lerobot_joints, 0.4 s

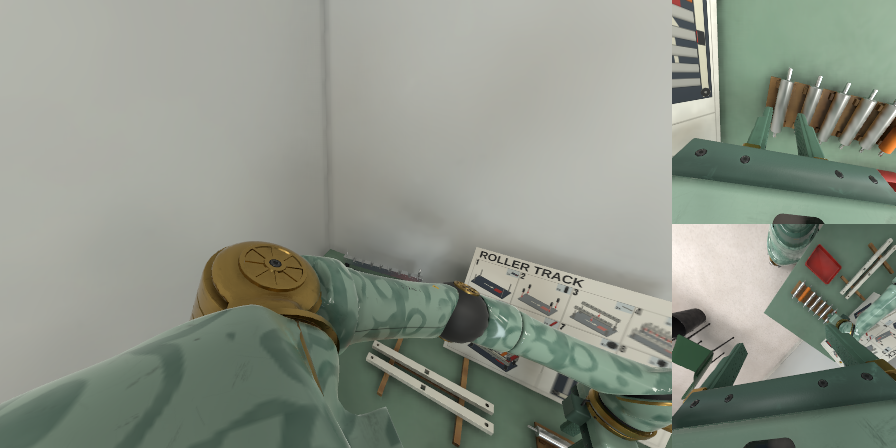R joints 144 34 -99 94 -97 133 -167, 379 -161 1355, 0 0 -100, 0 100 0, 110. L joints 69 7 -79 48 -142 93 -37, 563 82 852, 0 -1 -100, -77 -64 0, 32. Torso joints 383. Base. Head 72 32. Camera 79 85 1443, 27 81 -53, 95 -31 0
{"right_j1.pos": 144.2, "right_j2.pos": 34.1, "right_j3.pos": -99.3, "right_j4.pos": 94.2, "right_j5.pos": -97.1, "right_j6.pos": 133.5, "right_j7.pos": -166.7, "right_grip.pos": 100, "left_j1.pos": 68.9, "left_j2.pos": 6.5, "left_j3.pos": -79.2, "left_j4.pos": 47.8, "left_j5.pos": -141.9, "left_j6.pos": 93.0, "left_j7.pos": -36.5, "left_grip.pos": 29, "t1.pos": 383.4, "forward.pos": 0.0, "left.pos": 0.0, "turn_left.pos": 0.0, "pan.pos": 71.7, "tilt.pos": 31.7}

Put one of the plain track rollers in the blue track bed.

{"right_j1.pos": 144.2, "right_j2.pos": 34.1, "right_j3.pos": -99.3, "right_j4.pos": 94.2, "right_j5.pos": -97.1, "right_j6.pos": 133.5, "right_j7.pos": -166.7, "right_grip.pos": 100, "left_j1.pos": 68.0, "left_j2.pos": 4.5, "left_j3.pos": -78.8, "left_j4.pos": 42.8, "left_j5.pos": -141.3, "left_j6.pos": 90.4, "left_j7.pos": -38.1, "left_grip.pos": 29, "t1.pos": 383.4, "forward.pos": -0.1, "left.pos": 0.0, "turn_left.pos": 0.0, "pan.pos": 71.7, "tilt.pos": 31.7}
